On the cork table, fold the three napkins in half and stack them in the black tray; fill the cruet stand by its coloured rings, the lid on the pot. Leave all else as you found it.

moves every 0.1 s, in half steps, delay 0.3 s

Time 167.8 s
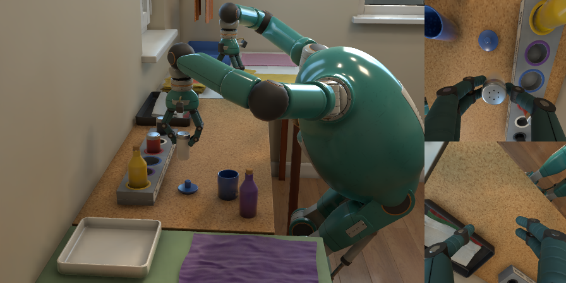C521 R514625725500600500564500423071t500455646i512543647m488543647e551585787 L477635596500600500400500510029t500523645i512477646m488478646e527591543

L492500578
L487500578e451500556
L479502576e454498560
L472502573e457498562
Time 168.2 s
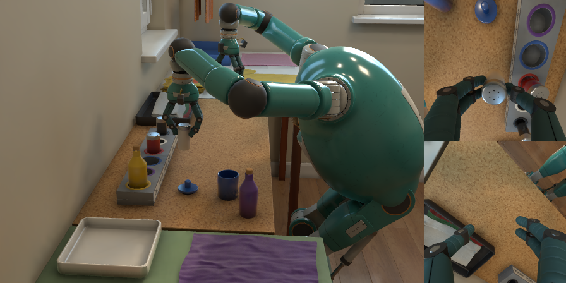C521 R514625725500600500564500423071t500455646i512543647m488543647e551585787 L476635613500600500400500510029t500523645i512477646m488478646e516592552

L457504562
L445506551
L438508533
L440510518
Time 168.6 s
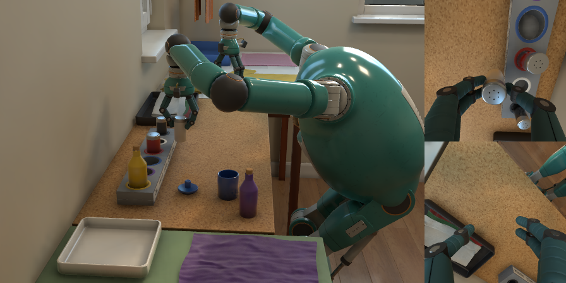C521 R514625725500600500564500423071t500455646i512543647m488543647e551585787 L472636630500600500400500510029t500523645i512477646m488478646e506592566

L451510510
L466508506
L483502503
hold
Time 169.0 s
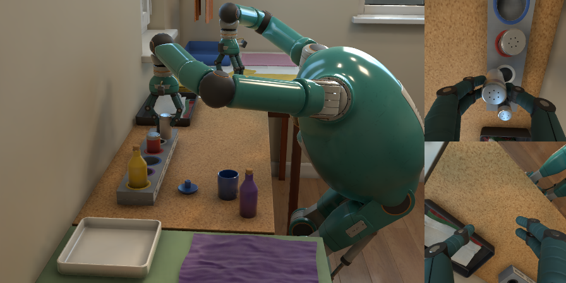C521 R514625725500600500564500423071t500455646i512543647m488543647e551585787 L460637638501600500400501510029t500523645i512477646m488478646e500594577

hold
hold
L498502499
L497506496500498500500
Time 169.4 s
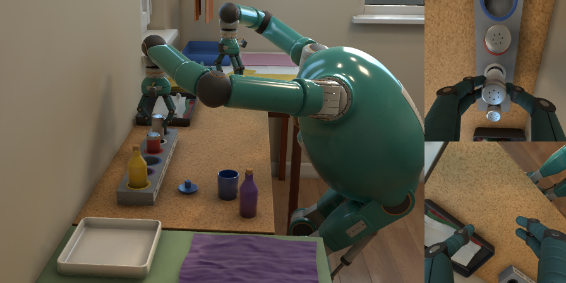C521 R514625725500600500564500423071t500455646i512543647m488543647e551585787 L455638639500600500400500510029t500523645i512477646m488478646e498595580

L499510497
L500510500
L500510500
L500510500
